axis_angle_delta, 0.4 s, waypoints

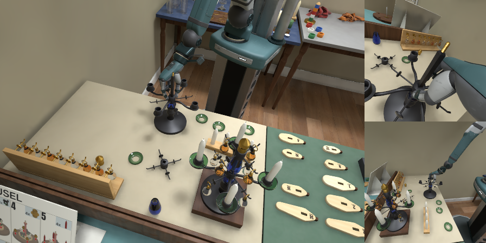R 543 -12 158, 14 27 -95, 89 -45 1, 15, tips 21 25 125, 19 64 126, 6 45 62. Base. Camera 1111 433 785, -57 -37 -73, -62 78 8

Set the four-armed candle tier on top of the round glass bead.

position: 0.0 0.1 0.0; rotation: 0.15 0.94 -0.31 0.2; gripper: 2.9; thumb: -0.3 -0.9 0.0; index: -0.3 1.2 -0.1; middle: 0.0 -0.1 0.6
